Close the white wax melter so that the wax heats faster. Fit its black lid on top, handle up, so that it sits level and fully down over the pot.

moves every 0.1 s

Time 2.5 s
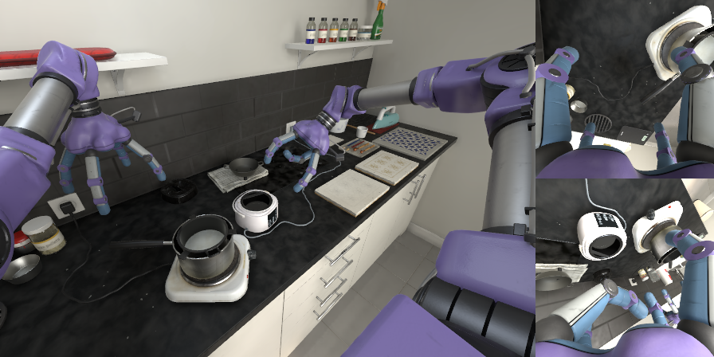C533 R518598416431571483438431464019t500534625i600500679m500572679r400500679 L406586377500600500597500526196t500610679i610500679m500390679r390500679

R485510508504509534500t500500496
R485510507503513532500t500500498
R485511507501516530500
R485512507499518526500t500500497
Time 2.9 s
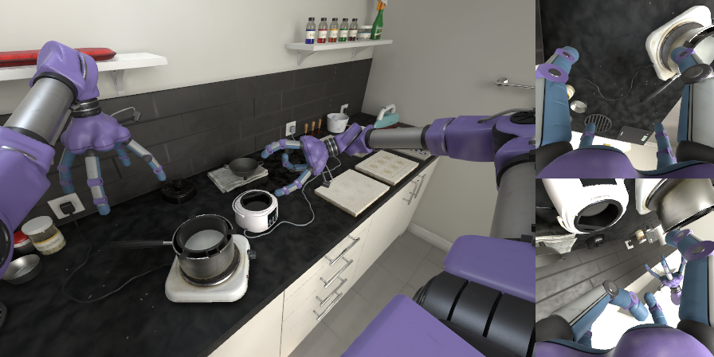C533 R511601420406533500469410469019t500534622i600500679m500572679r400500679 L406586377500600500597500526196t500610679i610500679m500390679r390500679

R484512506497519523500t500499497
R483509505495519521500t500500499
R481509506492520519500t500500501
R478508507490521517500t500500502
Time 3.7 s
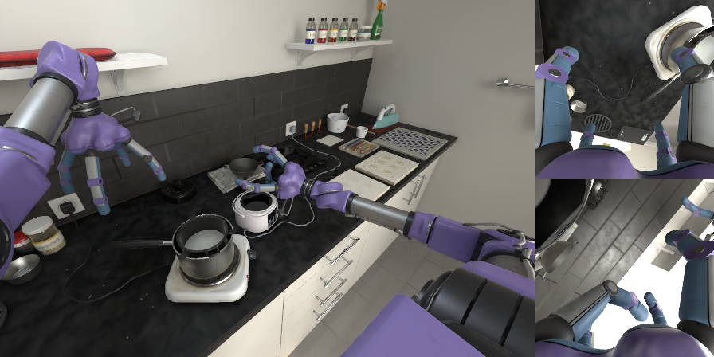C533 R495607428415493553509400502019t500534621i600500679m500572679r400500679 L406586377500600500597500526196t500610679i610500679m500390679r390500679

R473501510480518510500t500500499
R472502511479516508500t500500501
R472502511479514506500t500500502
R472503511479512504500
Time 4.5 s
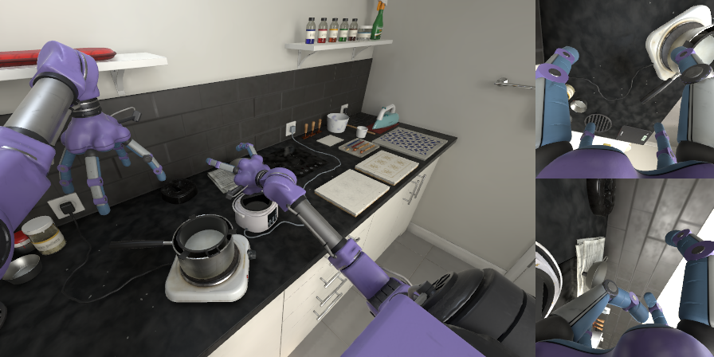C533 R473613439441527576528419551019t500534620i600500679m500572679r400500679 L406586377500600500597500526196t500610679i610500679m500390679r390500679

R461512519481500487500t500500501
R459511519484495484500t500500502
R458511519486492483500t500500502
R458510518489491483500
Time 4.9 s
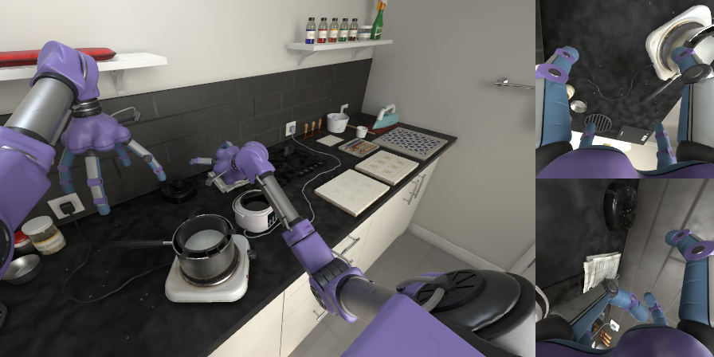C533 R455619447446556563508429570019t500534621i600500679m500572679r400500679 L406586377500600500597500526196t500610679i610500679m500390679r390500679

R460509516491489484500t500500498
R462509514493488485500
R464510512496488486500
R466512510498489487500t500500501
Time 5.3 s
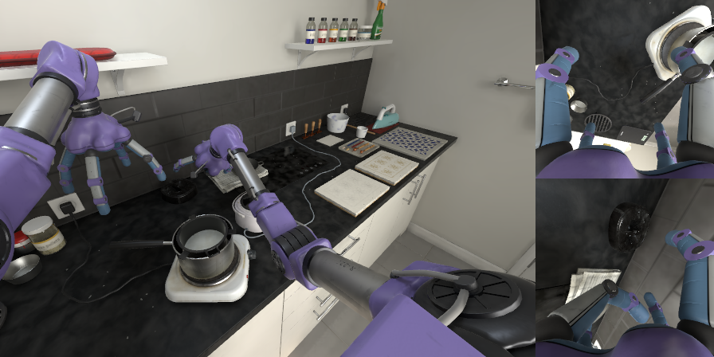C533 R438623452450573547480438576019t500534619i600500679m500572679r400500679 L406586377500600500597500526196t500610679i610500679m500390679r390500679

R469514508499490489500t500500502
R470516507501492491500t500500502
R471519506504493491500
R470520505507495492500t500500498
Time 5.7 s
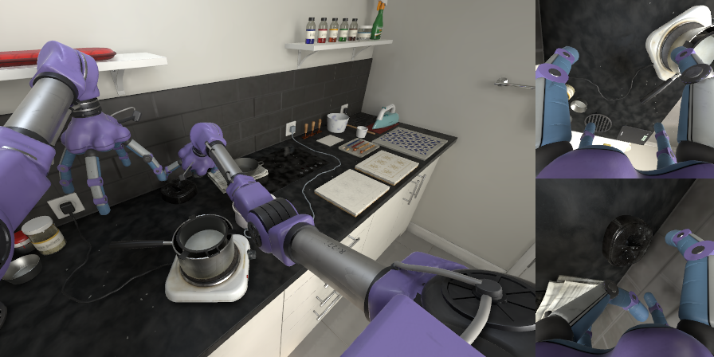C533 R425630455456580540461442572019t500534622i600500679m500572679r400500679 L406586377500600500597500526196t500610679i610500679m500390679r390500679

R469522504510497493500
R472519503511499495500
R478513502510500498500t500500501
R487508502508501500500t500500502
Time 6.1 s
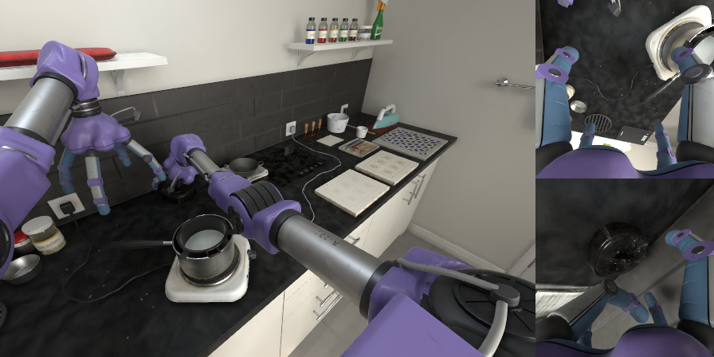C533 R412637456460577549454437562018t500534620i600500679m500572679r400500679 L406586377500600500597500526196t500610679i610500679m500390679r390500679

R496505502504501500500t500500502
hold
Rt500500498
hold
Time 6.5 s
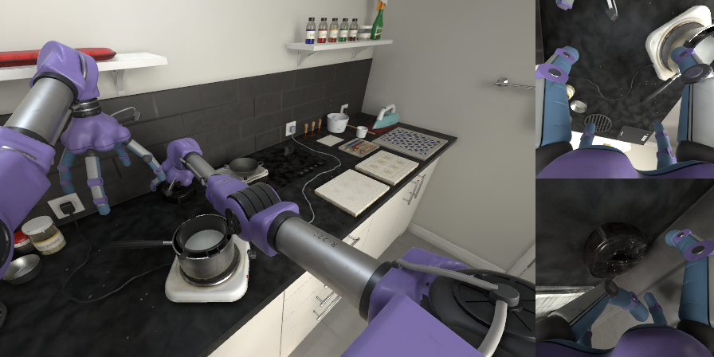C533 R411638456460576552454435560018t500534622i600500679m500572679r400500679 L406586377500600500597500526196t500610679i610500679m500390679r390500679

hold
Rt500500501
R501501501t500500502
hold
hold
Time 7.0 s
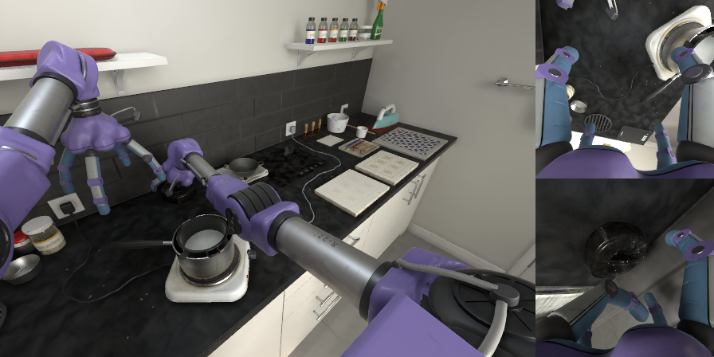C533 R412638456460576552454435560019t500534621i600500679m500572679r400500679 L406586377500600500597500526196t500610679i610500679m500390679r390500679

Rt500500498
hold
R500502500
R501508500t500500501
R502515499t500500502
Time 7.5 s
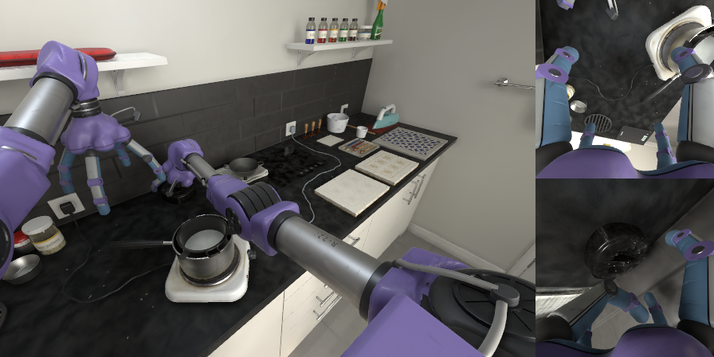C533 R412639456460576552454435560018t500534620i600500679m500572679r400500679 L406586377500600500597500526196t500610679i610500679m500390679r390500679

R504522498t500500502
R504525497
R503522498t500499498
R502517498
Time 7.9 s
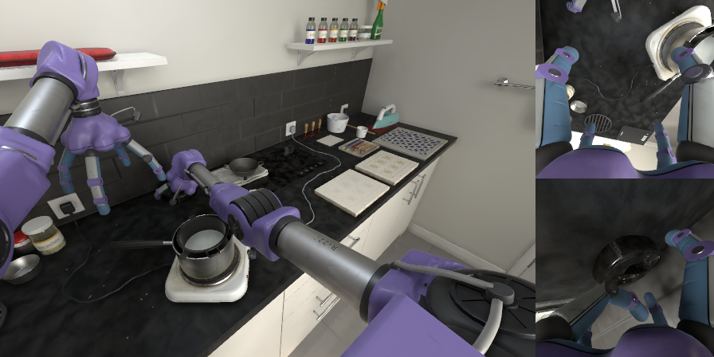C533 R413649455460576552454435560019t500534621i600500679m500572679r400500679 L406586377500600500597500526196t500610679i610500679m500390679r390500679

R501511499t500500499
R500506499
R500502500t500501502
hold
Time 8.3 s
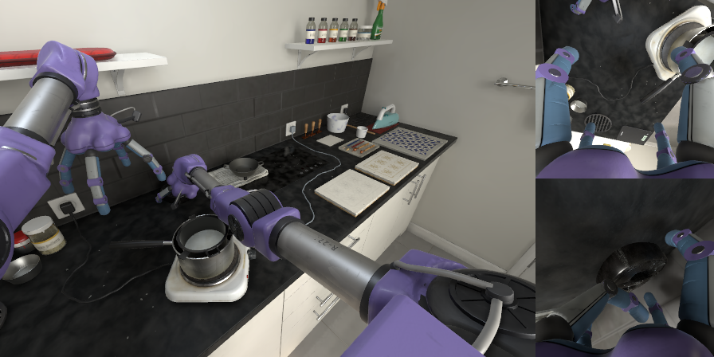C533 R413652455460576552454434560019t500534621i600500679m500572679r400500679 L406586377500600500597500526196t500610679i610500679m500390679r390500679

R500500500
Rt500499498
Ri492500501r508500501
Ri483500503r517500503
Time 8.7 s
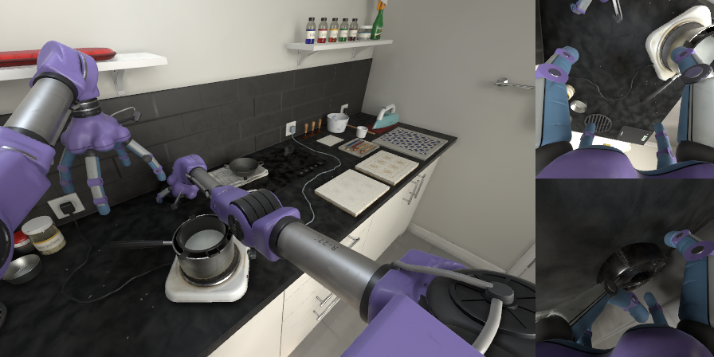C533 R413652455460576552454434560019t500534620i596500679m500572679r404500679 L406586377500600500597500526196t500610679i610500679m500390679r390500679

Rt500500501i483500503r517500503
Rt500501502i483500502r517500502
Ri483500501r517500501
Ri485500500r515500500
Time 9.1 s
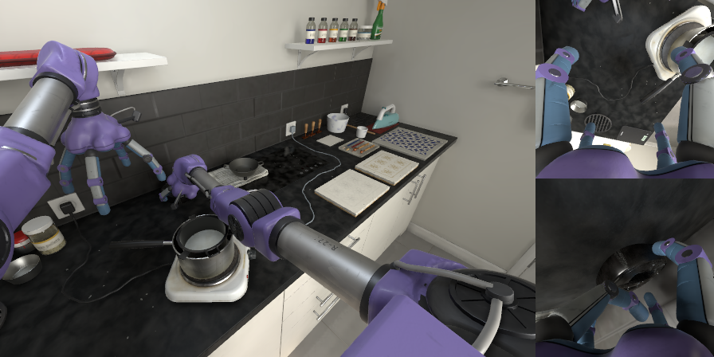C533 R413652455460576552454434560018t500534622i575500682m500572679r426500682 L406586377500600500597500526196t500610679i610500679m500390679r390500679

Rt500499498i488500499r512500499
Ri486500499r514500499
Ri485500499r515500499
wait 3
Rt500501501
R500499500
hold
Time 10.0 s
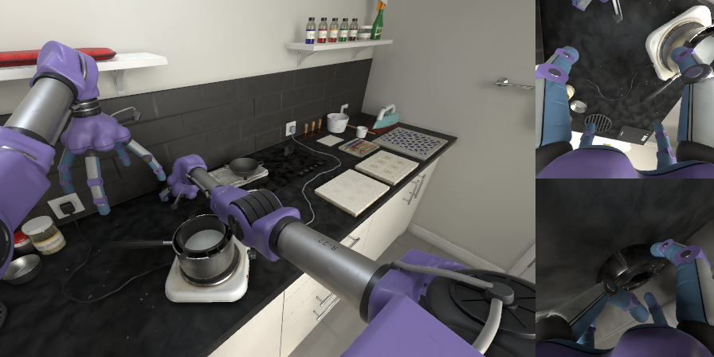C533 R413652455460576552454434560019t500534620i573500682m500572679r427500682 L406586377500600500597500526196t500610679i610500679m500390679r390500679

hold
hold
R500493502500499500500
R501486504501497501500
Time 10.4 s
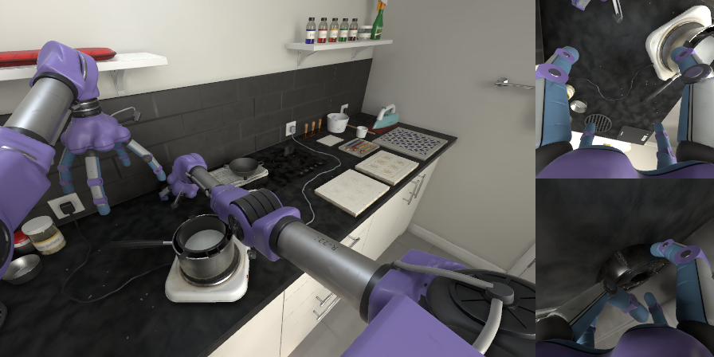C533 R413650455460575552454434560018t500535620i573500682m500572679r428500682 L406586377500600500597500526196t500610679i610500679m500390679r390500679

R505479508502493502500
R510479511502488502500
R516476512502485503500
R521476510503482504500
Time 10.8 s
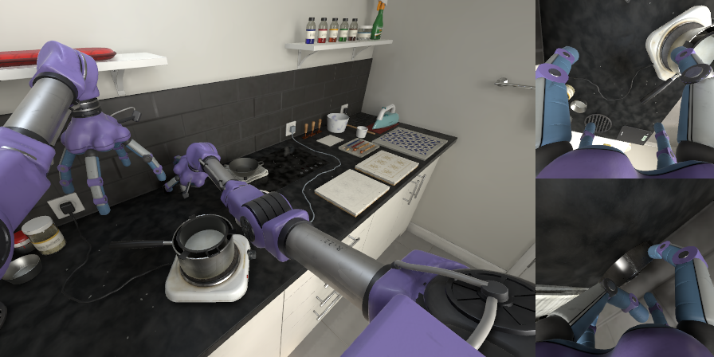C533 R418640459448572546446431548018t500534620i565500681m500572679r435500681 L406586377500600500597500526196t500610679i610500679m500390679r390500679

R525479506503481504500t500500501
R527482503502481504500
R529484498502481504500
R532485495502480504500r501500500
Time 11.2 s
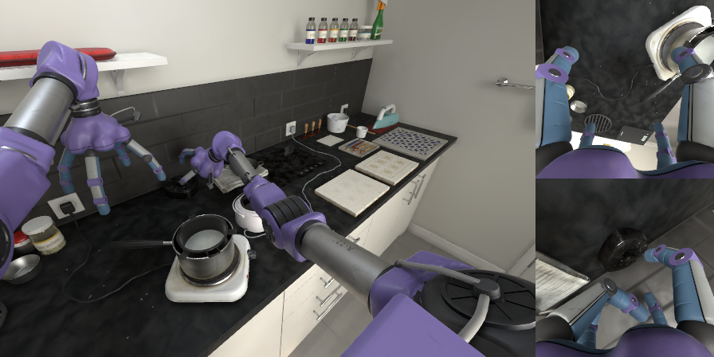C533 R429632459434567533439426529018t500535621i559500681m500572679r441500681 L406586377500600500597500526196t500610679i610500679m500390679r390500679

R537486492501480504500
R541487490500480503500t500500501
R545489487499480502500
R548489485498480501500
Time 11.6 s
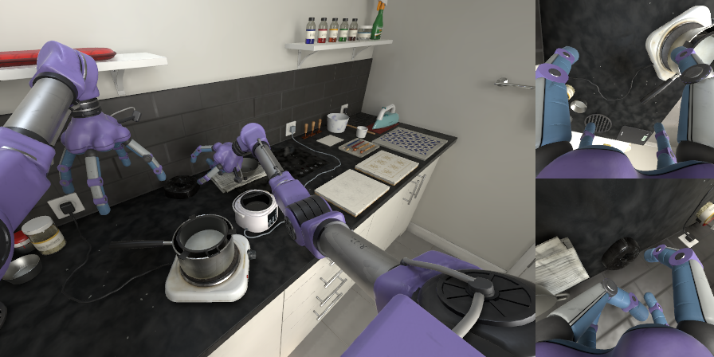C533 R446627454425565513436424511018t500535622i559500681m500572679r442500681 L406586377500600500597500526196t500610679i610500679m500390679r390500679

R551490483498480500500
R552491482499480499500
R551491481499480499500
R550491479499480499500
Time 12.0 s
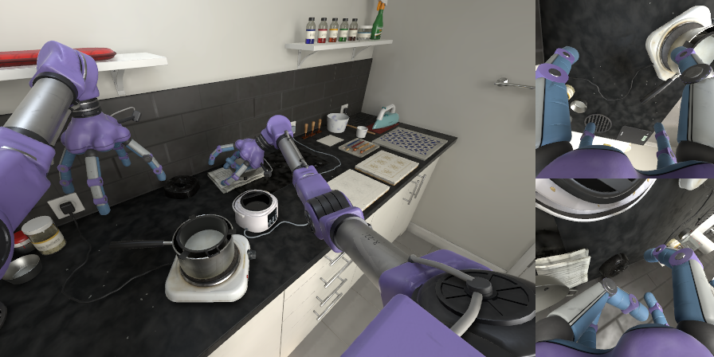C533 R468622445425566491435424492018t500535622i559500681m500572679r442500681 L406586377500600500597500526196t500610679i610500679m500390679r390500679

R549491476499480500500
R549493475499480500500
R549496475499480500500t500500499
R548499476499481500500
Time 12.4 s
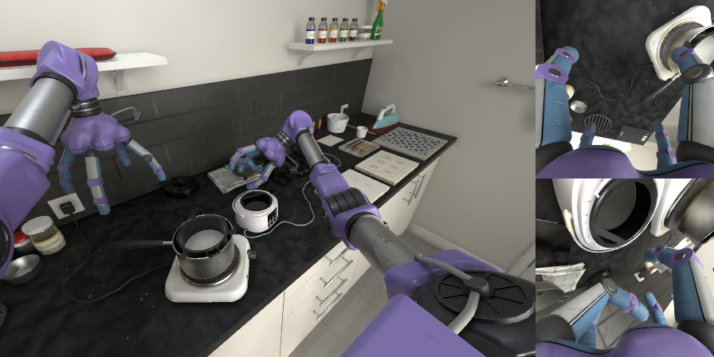C533 R488619434430565472440424474018t500535622i559500681m500572679r442500681 L406586377500600500597500526196t500610679i610500679m500390679r390500679

R543502479499484500500
R537505484499487500500
R527507489498491500500
R518508493498494499500t500500501
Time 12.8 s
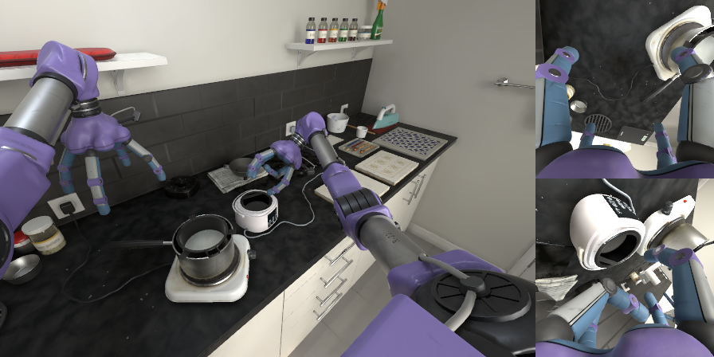C533 R502621427435565460445424465018t500535622i559500681m500572679r442500681 L406586377500600500597500526196t500610679i610500679m500390679r390500679

R509506496
hold
hold
hold
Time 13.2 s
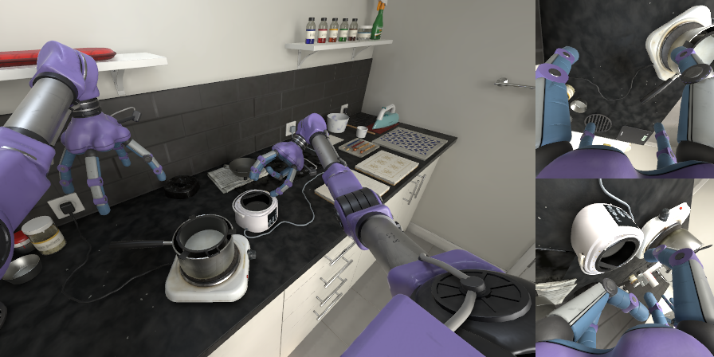C533 R504622427436565459445424465018t500535622i559500681m500572679r442500681 L406586377500600500597500526196t500610679i610500679m500390679r390500679

Ri517500501m500488501r483500501
Rm500494503
Ri517500500m500494503r483500500
Rt500500499i517500499m500493502r483500499
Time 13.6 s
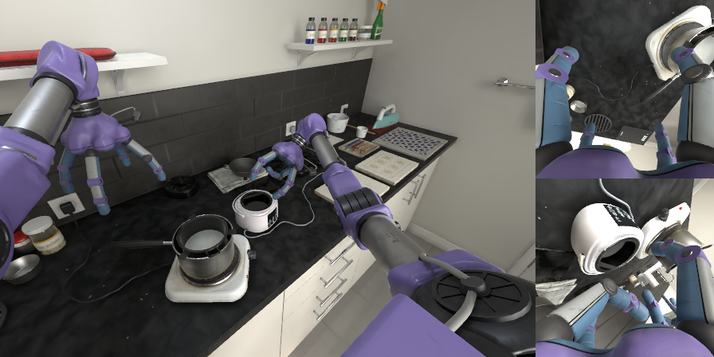C533 R504622427436565459445424465011t500535622i577500682m500565682r424500682 L406586377500600500597500526196t500610679i610500679m500390679r390500679

Ri517500498m500493502r483500498
Ri514500499m500492502r486500499
Ri510500499m500491501r490500499
Ri507500500m500489501r493500500
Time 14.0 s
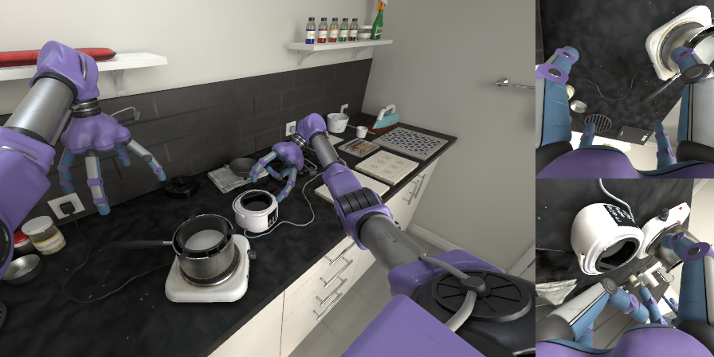C533 R504622427436565459445424465000t500535621i594500681m500555684r407500681 L406586377500600500597500526196t500610679i610500679m500390679r390500679

Ri506500500m500489500r494500500
Ri506500500m500488499r494500500
Ri506500499m500487498r494500499
Ri506500499m500487497r494500499
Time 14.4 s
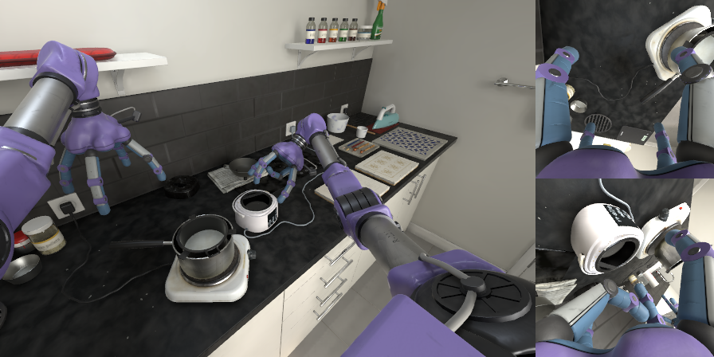C533 R504622427436565459445424465000t500535621i602500680m500540683r399500680 L406586377500600500597500526196t500610679i610500679m500390679r390500679

R498500501500501500500i506500499m500488497r494500499
R491502503499504497500i505500499m500489497r495500499
R481504505498508494500t500499499i505500499m500489498r495500499
R466506509497513491500m500491498r496500499
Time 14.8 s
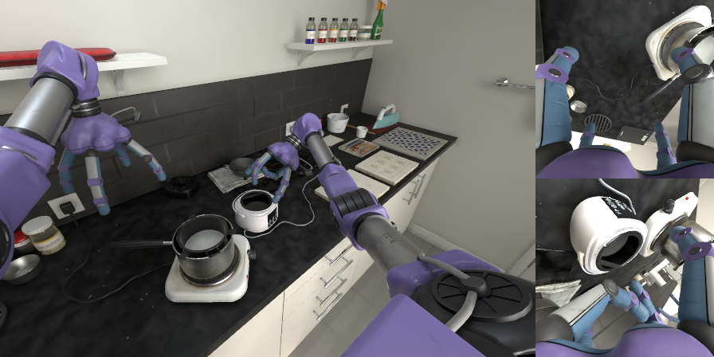C533 R498624428437568462438427471000t500534621i608500679m500526680r392500679 L406586377500600500597500526196t500610679i610500679m500390679r390500679

R455508513495517489500
R445509515494520488500
R439509514493522487500r499500500
R436509513495523488500
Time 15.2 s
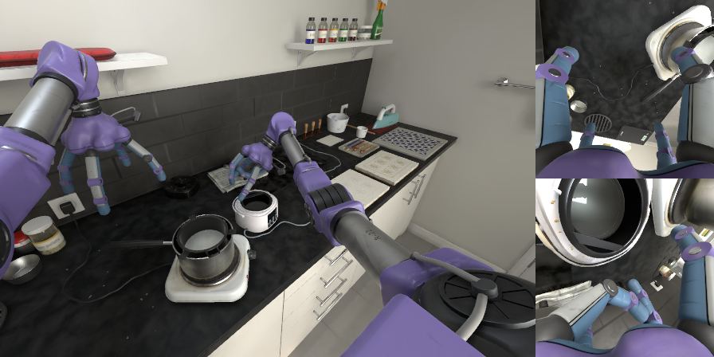C533 R478627434440575471423436495000t500534621i610500679m500522679r391500679 L406586377500600500597500526196t500610679i610500679m500390679r390500679

R435510513498523489500
R438512516503523490500
R441512519507523491500
R445514521510525494500
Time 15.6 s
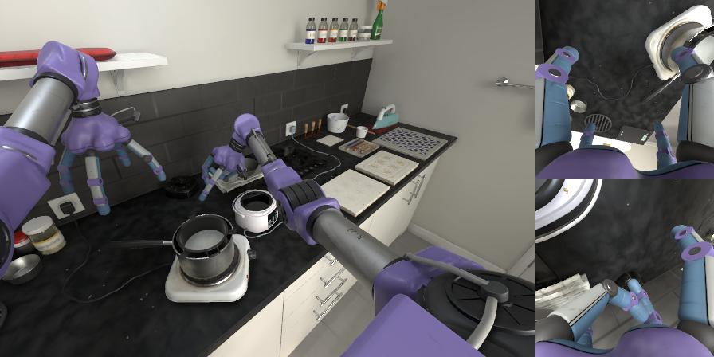C533 R449633442446584494417449524000t500534621i610500679m500522679r390500679 L406586377500600500597500526196t500610679i610500679m500390679r390500679

R447515523512526496500
R450516524512527499500
R451516524512527501500
R455517521512527504500
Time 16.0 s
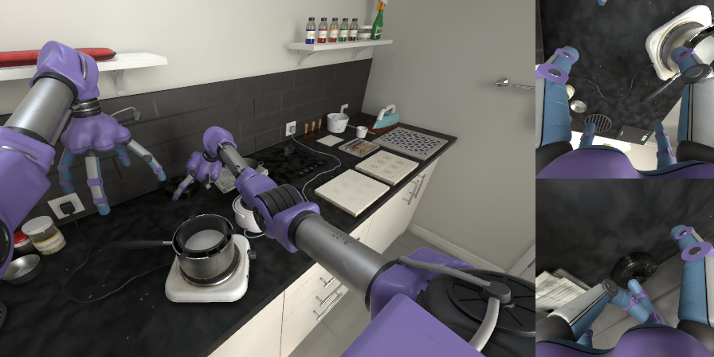C533 R428640453452583527430445545000t500534621i610500679m500522679r390500679 L406586377500600500597500526196t500610679i610500679m500390679r390500679

R459516518512526506500
R466515514510522508500
R473511511509516508500
R482507508508511507500
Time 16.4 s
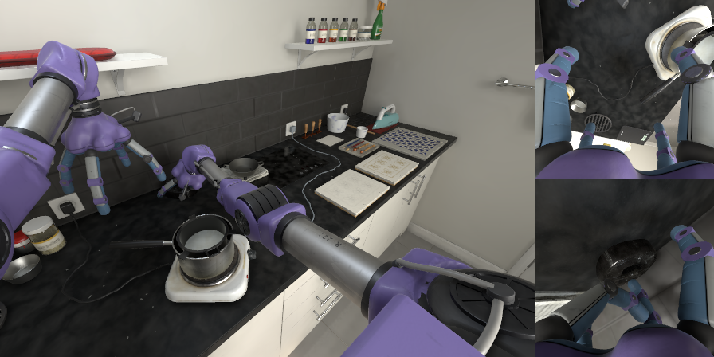C533 R416645459455575549449434555000t500534621i610500679m500522679r390500679 L406586377500600500597500526196t500610679i610500679m500390679r390500679

R488505505506507505500
R494503503503504503500
hold
hold
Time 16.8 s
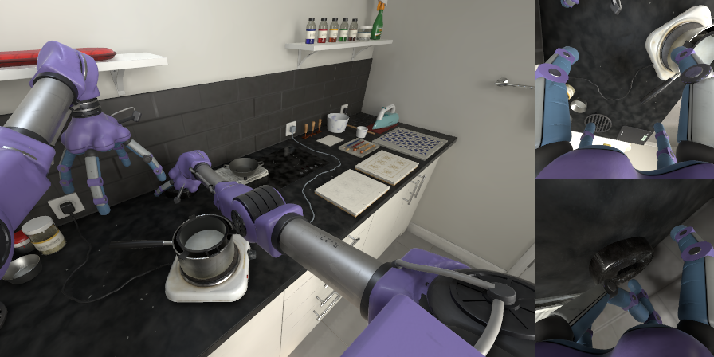C533 R413646460455570556456428554000t500534621i610500679m500522679r390500679 L406586377500600500597500526196t500610679i610500679m500390679r390500679

R500501500
hold
R500501500
R501504499
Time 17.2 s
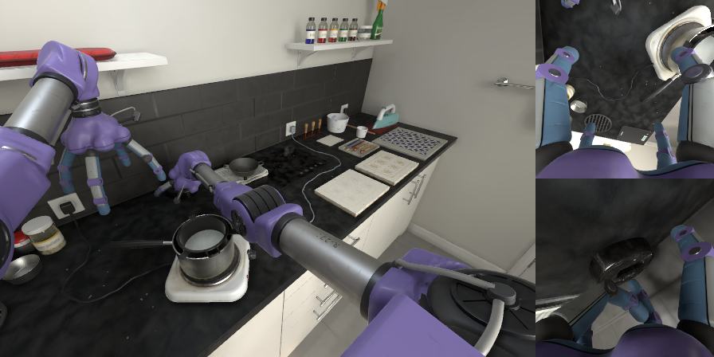C533 R413646460455570556456428554000t500534621i610500679m500522679r390500679 L406586377500600500597500526196t500610679i610500679m500390679r390500679

R501508499
R502512498
R502512498
R502512497
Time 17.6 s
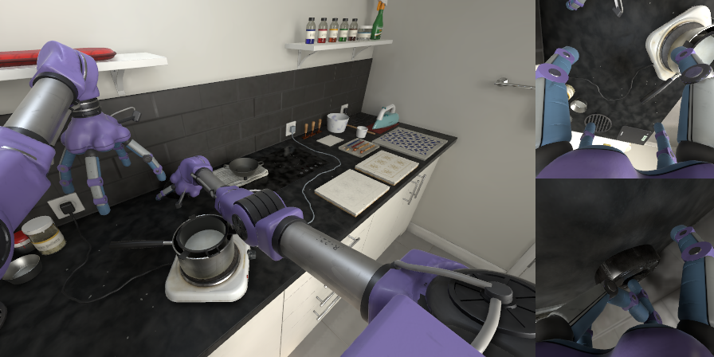C533 R414651459455570555456428554000t500534621i610500679m500522679r390500679 L406586377500600500597500526196t500610679i610500679m500390679r390500679

R501507499
R501506499
R501504499
R501502499499500499500
